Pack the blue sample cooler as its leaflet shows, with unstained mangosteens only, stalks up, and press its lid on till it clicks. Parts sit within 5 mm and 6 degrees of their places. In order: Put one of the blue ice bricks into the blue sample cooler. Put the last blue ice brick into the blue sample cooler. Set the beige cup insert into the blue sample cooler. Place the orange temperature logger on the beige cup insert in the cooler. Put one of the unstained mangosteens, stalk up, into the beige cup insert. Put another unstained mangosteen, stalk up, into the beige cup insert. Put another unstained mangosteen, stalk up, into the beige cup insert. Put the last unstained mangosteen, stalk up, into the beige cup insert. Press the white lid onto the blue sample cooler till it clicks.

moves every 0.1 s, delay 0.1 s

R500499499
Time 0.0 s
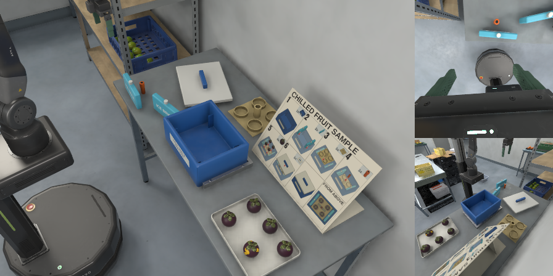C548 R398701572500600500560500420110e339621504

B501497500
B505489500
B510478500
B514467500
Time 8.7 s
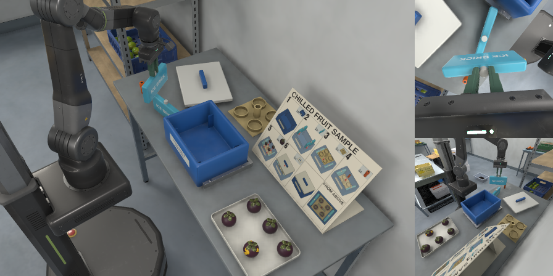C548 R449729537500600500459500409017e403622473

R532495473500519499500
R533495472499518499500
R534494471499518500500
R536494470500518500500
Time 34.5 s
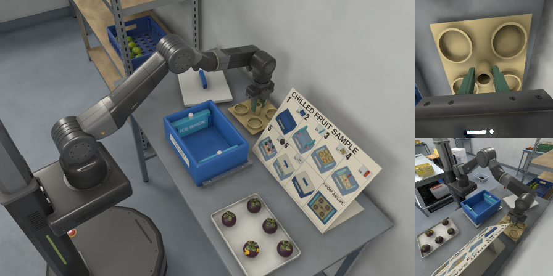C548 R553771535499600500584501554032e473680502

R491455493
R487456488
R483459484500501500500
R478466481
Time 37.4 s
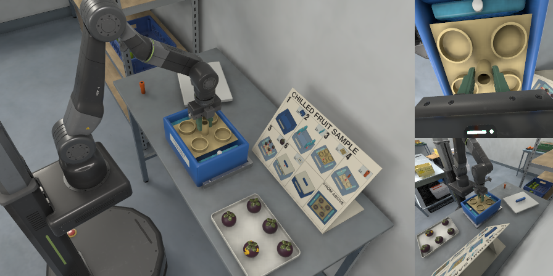C548 R498752485500600500587500550032e432628469

R499531500
R499531499
R499527499
R499523500
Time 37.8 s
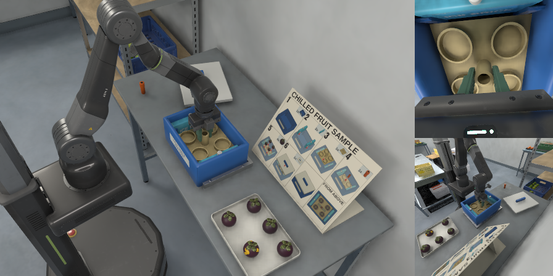C548 R498766485500600500587500550032e440634474

R498517500
R498510499
R499504499
hold
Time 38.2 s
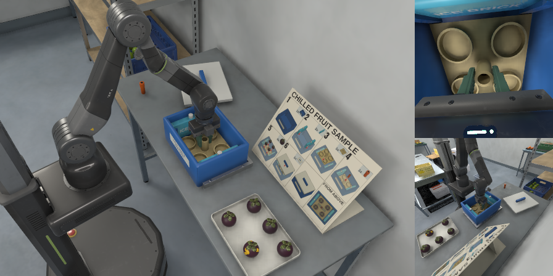C548 R497773485500600500587500550032e446638476

hold
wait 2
R499500500499500500516
hold
hold
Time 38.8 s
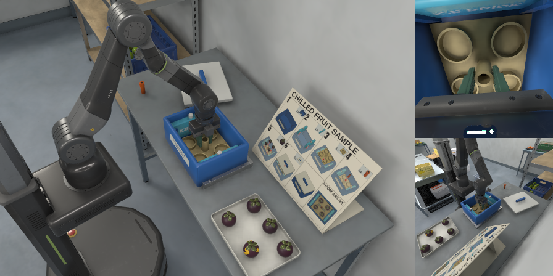C548 R498773485500600500587500550032e446638477

R499500499500500500500
R499498500
R499490500
R499481500
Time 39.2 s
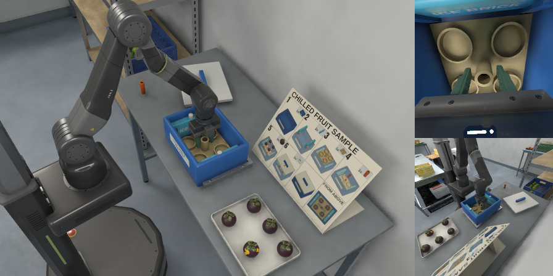C548 R498773485500600500587500550048e446638477

R498469500
R497461502500500500503
R493458508
R488461514
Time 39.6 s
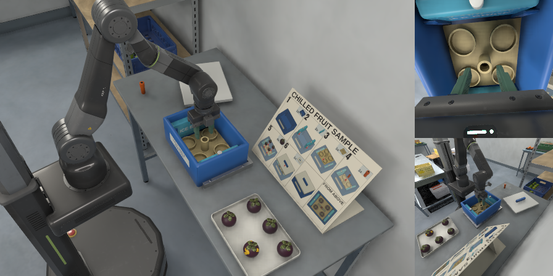C548 R497758486500600500587500550050e438632473

R481470522
R475481529
R470492535
R468500538
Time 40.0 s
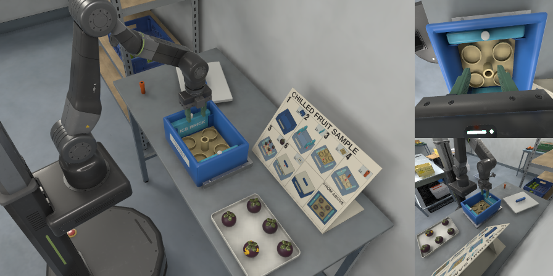C548 R488747497500600499587500550051e425627471

R466504540
R465506541
R465506542
R466507542
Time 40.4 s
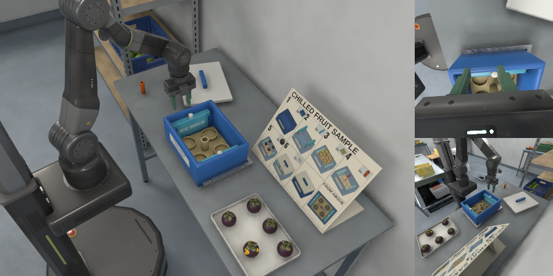C548 R473749515500600499587500550051e418626477

R466507541
R465506541
R465506542
R466507542
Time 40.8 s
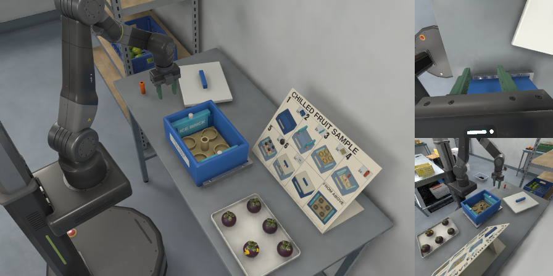C548 R457752533500600499587500550051e413627485

R466507542
R466506542
R466506541
R466506541
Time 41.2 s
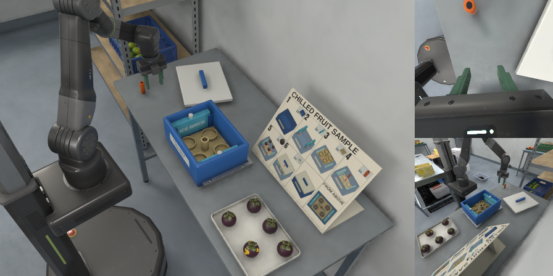C548 R442755552500600499587500550051e408631495

R467506539
R470505536
R478504527
R485503517
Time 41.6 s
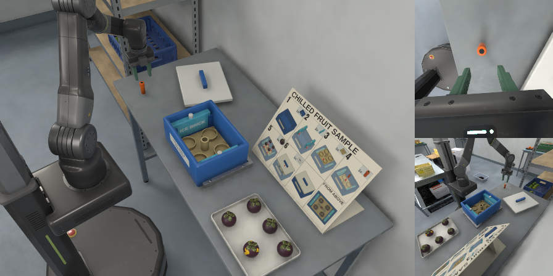C548 R428757569500600499587500550051e402635505

R493501508
hold
R500499499
hold
hold
